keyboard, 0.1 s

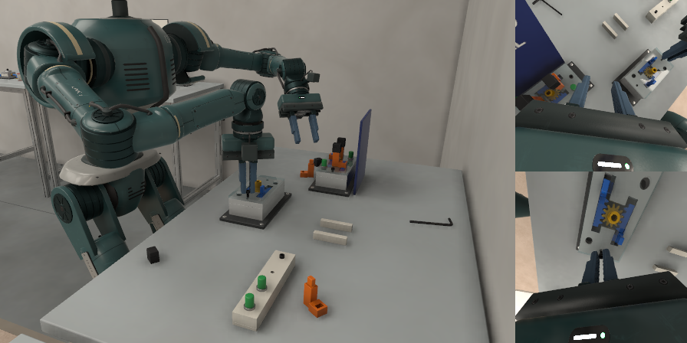R -20 359 853, 0 100 -1, 99 0 13, 8. L 131 295 1037, 16 77 -62, -97 0 -25, 40. Base. Camera 438, 0 35 94, 100 -1 0

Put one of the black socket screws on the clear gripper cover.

R> f2 x8
